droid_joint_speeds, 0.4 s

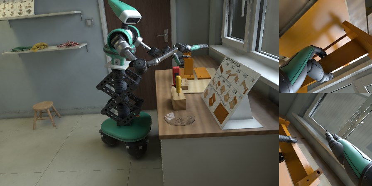R joints 53 36 -32 92 66 -41 -15, 674 -113 930, 44 36 -83, 64 53 56, 30, tips 55 104 74, 27 143 97, 4 154 102, -18 145 97, -40 123 85. L joints 58 14 -64 99 1 -85 -113, 612 -7 867, 100 4 -2, 2 2 100, 54, tips 15 -10 124, 24 -79 125, 7 -79 125, -10 -43 56, -22 -42 51. Torso joints 187. Base. Camera 501 -1820 1291, -18 92 -36, 98 16 -9

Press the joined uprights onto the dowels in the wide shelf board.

[-0.15, -0.05, -0.05, -0.14, 0.08, 0.19, -0.25, 0.69, 0.000, 0.000, 0.000, 0.000, 0.000, 0.000, 0.000, 0.000, 0.000, 0.000, 0.000, 0.000, 0.000, 0.000, 0.000, 0.00, 0.00, 0.00, 0.00, 0.00, 0.00, 0.00, 0.59, 0.000, 0.000, 0.000, 0.000, 0.000, 0.000, 0.000, 0.000, 0.000, 0.000, 0.000, 0.000, 0.000, 0.000, 0.000, 0.000, 0.000, 0.000, 0.000]
